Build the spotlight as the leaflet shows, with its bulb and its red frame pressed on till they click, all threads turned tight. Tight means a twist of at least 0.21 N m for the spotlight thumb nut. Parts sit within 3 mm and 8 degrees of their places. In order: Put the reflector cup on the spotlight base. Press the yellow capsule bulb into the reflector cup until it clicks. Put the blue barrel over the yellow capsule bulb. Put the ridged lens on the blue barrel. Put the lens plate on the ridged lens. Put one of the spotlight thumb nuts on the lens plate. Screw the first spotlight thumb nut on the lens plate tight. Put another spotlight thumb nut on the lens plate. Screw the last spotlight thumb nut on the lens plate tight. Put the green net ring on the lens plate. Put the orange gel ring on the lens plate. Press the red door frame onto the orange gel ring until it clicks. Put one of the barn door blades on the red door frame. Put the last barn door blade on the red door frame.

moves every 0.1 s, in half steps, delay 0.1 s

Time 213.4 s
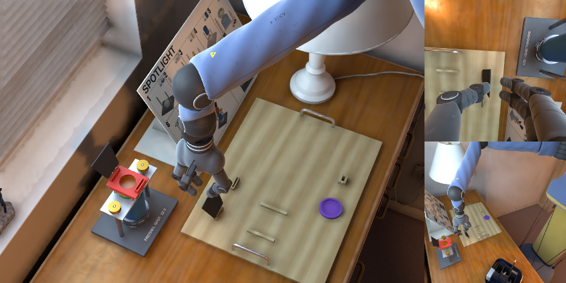C555 R490839462501600499410501544018t500479676i515519678m485520678e579698492

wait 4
R499496497
hold
hold
hold
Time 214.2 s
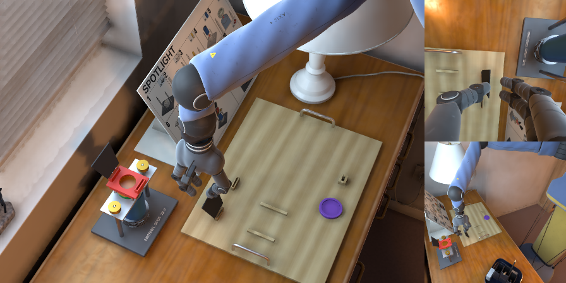C555 R490839462501600499410501544018t500479676i515519678m485520678e579698492

R508504495
R513514494
R517522492
R517526492
R517528489
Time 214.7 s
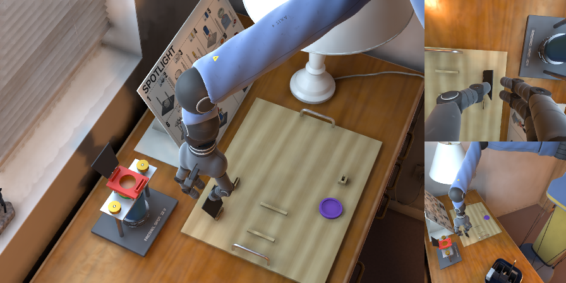C555 R492842461501600499410501544018t500479676i515519678m485520678e580700492

R517528489
R514522490
R512518493
R508510495
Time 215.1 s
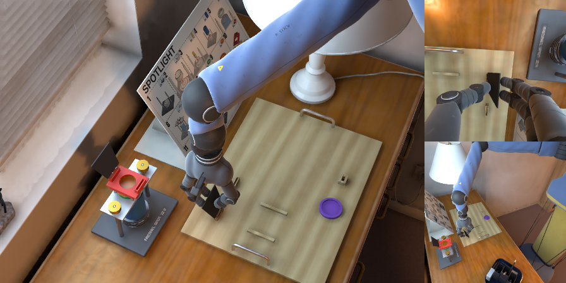C555 R495848459501600499410501544018t500479676i515519678m485520678e581704492

hold
hold
Rt500504500i500497500m500495500
Ri500496500
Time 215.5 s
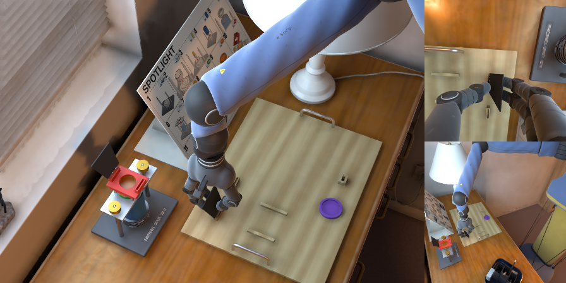C555 R496850459501600499410501544018t500479676i515519678m485520678e581705492

Rt500504500m500495500
Rt500504500i500496500m500494499
Rt500504500i500496500m500495500
Rt500504500i500496500m500495500
